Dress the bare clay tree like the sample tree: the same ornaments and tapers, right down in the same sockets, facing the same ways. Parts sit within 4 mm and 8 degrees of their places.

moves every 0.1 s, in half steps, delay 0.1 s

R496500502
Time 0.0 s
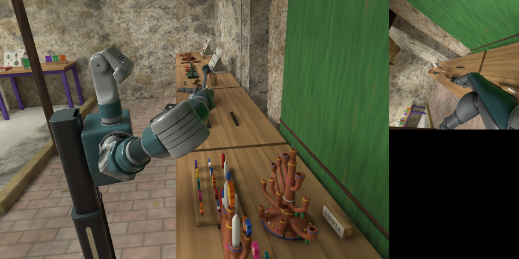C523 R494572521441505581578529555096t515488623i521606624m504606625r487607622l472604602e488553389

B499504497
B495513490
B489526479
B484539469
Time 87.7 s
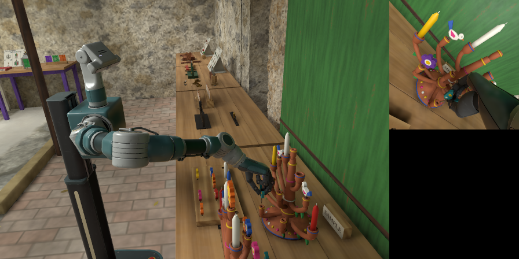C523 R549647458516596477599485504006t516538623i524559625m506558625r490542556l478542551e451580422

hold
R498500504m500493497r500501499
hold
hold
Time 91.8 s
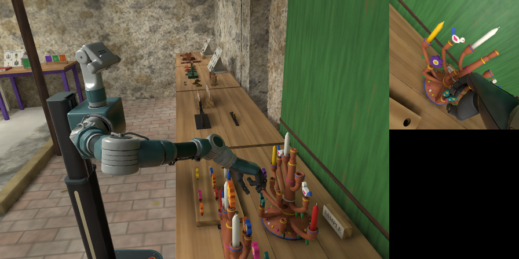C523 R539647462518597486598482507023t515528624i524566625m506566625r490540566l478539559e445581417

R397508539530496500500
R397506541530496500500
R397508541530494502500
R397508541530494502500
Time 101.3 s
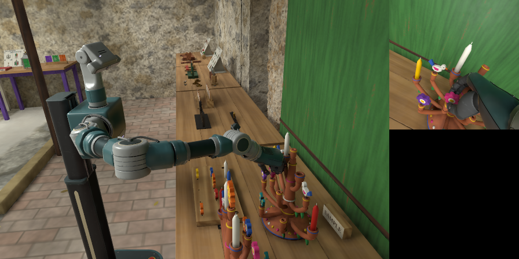C523 R560633468518595527598479506018t515531624i524563625m506563626r490540564l478541557e451586421

R498494502r500500502l501500501
R498478502
R496460504t500498500i500502500m500502500
R490450503498500500500l500499501
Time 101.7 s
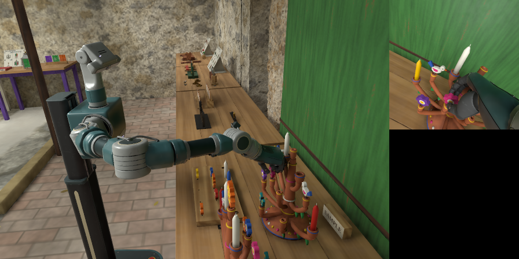C523 R560631468518595527598480506018t515531624i524563625m506563626r490540566l478541558e451586421

R478456503t500498500i500502500
R452476503494500502500
R428500503490502501500e456482471
R417514509482502503500l501499501
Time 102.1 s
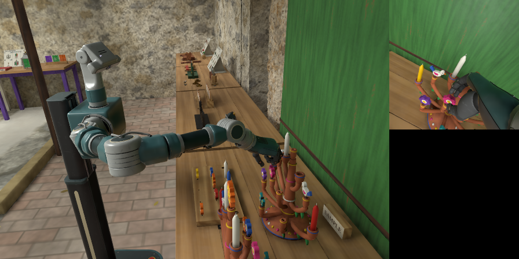C523 R554624468518595524598480507022t515528625i524565625m506565626r490540566l478540559e448582419

R417524515474504504500
R416536521468504506500
R412544522466504506500
R406546524466504506500
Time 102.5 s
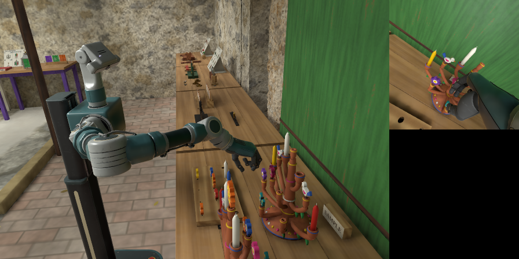C523 R536630470516599505598484507022t515528624i524565625m506565626r490540566l479539560e440579414

R404546524466504506500
R404546524466504506500
R406546524464506506500e517488513
R408548522464506506500e530486524
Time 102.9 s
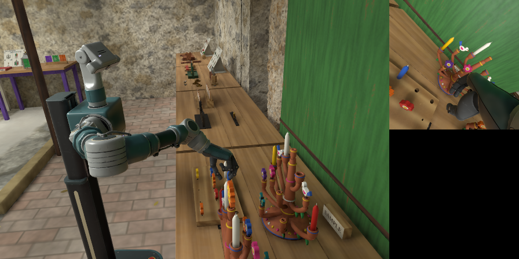C523 R516640473513597481599488508022t515528624i524565625m506565626r490540566l479539560e438579413

R412548520464504506500e542490533
R423552515468504506500
R437552510474504506500
R458546501484502505500
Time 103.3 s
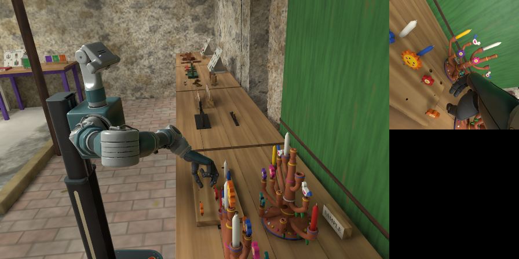C523 R499650475509590458600493506022t515528624i524565625m506565626r490540566l479539560e446577419

R476536496
R488522495
R494510500
R496504502
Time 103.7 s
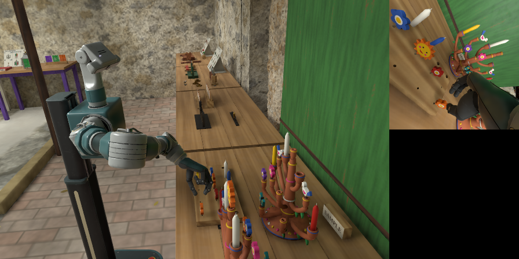C523 R495656474508588454600495506022t515528624i524565625m506565626r490540566l479539560e450580421

hold
hold
hold
R501516492500502500500
R501534482
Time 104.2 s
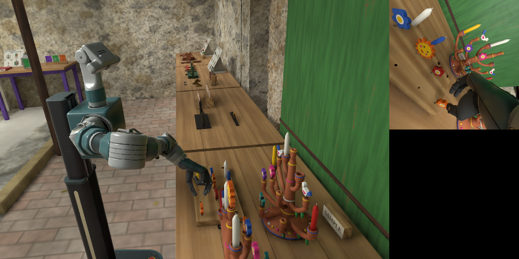C523 R495657474507588454600495506022t515528624i524565625m506565626r490540566l479539560e450580421

R500546476e487538481
R498544476t500501500m500499500e483544479
R497540480t500505499i500497500m500497499r500500499l500500499e485540483
R499532484t500502500i500498500m500499500r500500499l500501500
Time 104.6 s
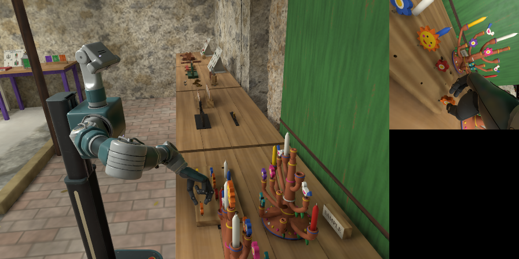C523 R495665469507588454600495505022t515528624i524565625m506565626r490540566l479539560e448586418

R499518492t500505499i500497499m500497499
Rt500499500i500499500m500501500r500500501l500500501
R498500502i500501500
Rt500500501i500499500m500498500
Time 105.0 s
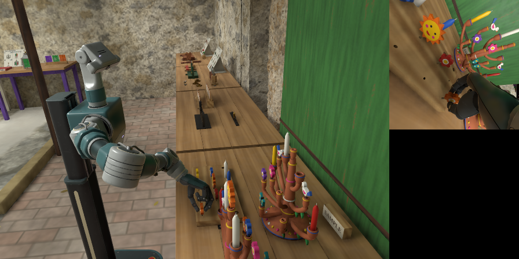C523 R495669467507588454600495505016t515532624i524563625m506563625r490540566l479539560e447590416

Rt500503500i500495500m500495500
Rt500504500i500496500
Rt500505500i500496500m500495500
Rt500504500i500495500m500495500
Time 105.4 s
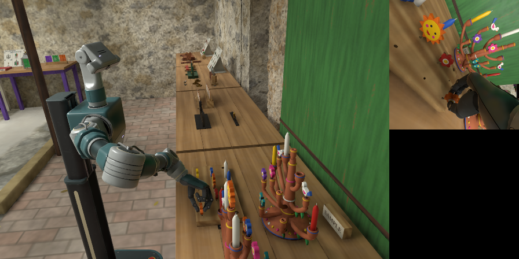C523 R495669467507588454600495505010t515534624i524559625m506559625r490540567l478539560e446590416

Rt500499500m499500500
Rt500504498i499499499m500499499r500500499l500500499
Rt501512496i499498498m500496497r500500497l501500498
Rt502518495i499496498m500493497l501500497
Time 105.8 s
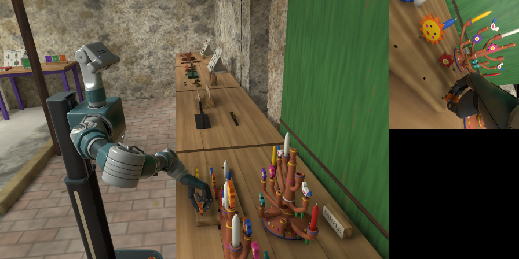C523 R495669467507588454600495505008t515534624i524557625m506558625r490540566l478539560e446590416

Rt502516495i499493498r500500497
Rm499493497r500500497l501500497
Ri498492497m499492496r500500497
Rt501514495r500500497l501500498
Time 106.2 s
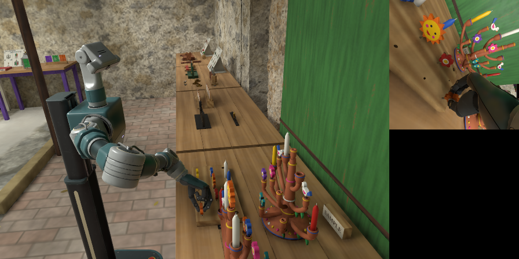C523 R495669467507588454600495505006t515537624i524558626m506558625r490540562l479539556e446590416

Rr500500497l500500498
hold
R500494502r500501497l500500498
R500478504
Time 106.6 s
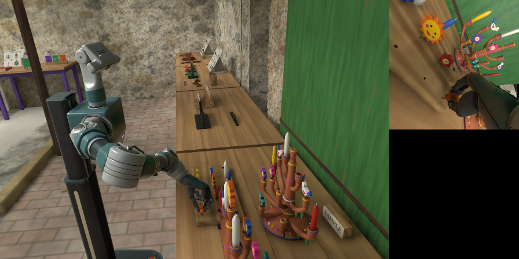C523 R495669467507588454600495505006t515537624i523558625m506558625r490540559l479539554e446590416

R500458502
R508448495r499501499l500501499
R525450486
R550458471
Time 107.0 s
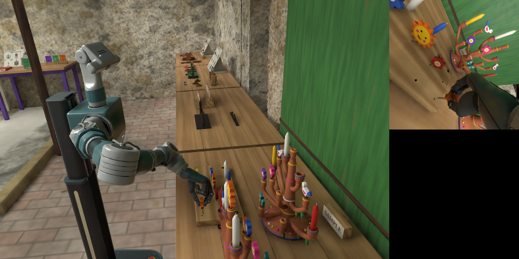C523 R497661466507588454600495505006t515537624i523558625m506558625r490541557l479540552e444587415

R573462457498502500500r500502499l500501499
R584462449
R586462450
R586462450e498484502
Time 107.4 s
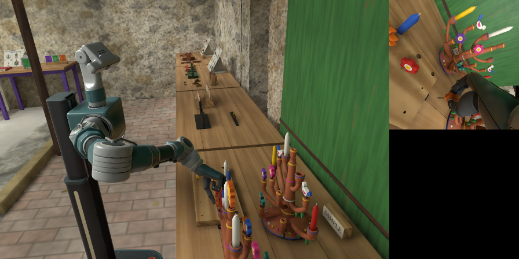C523 R512654457506588453600495504006t515537624i523558625m506558625r490543556l478541551e441583414

R586462448e504482506
R586460448498498498500
R586462450
R586462450
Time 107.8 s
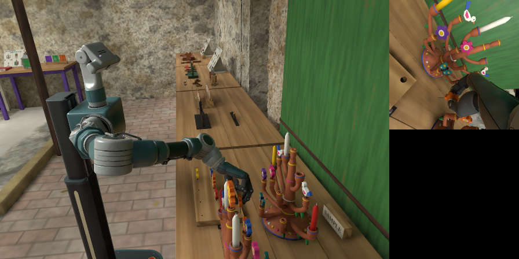C523 R531646445507588452600495505006t515537624i523558625m506558625r490543556l478541551e442580415

R586462450
R585466452498500498500
R581470457
R564482470
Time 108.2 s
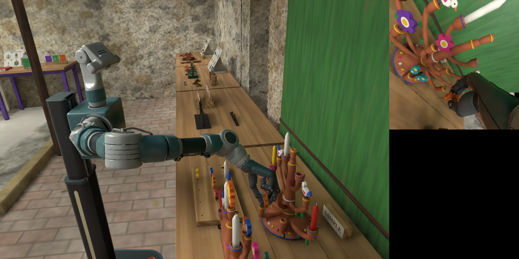C523 R549639435507588452600495505006t515537624i523558625m506557625r490543556l478541551e447578420

R545492485
R522500495
R508498499
R500498500
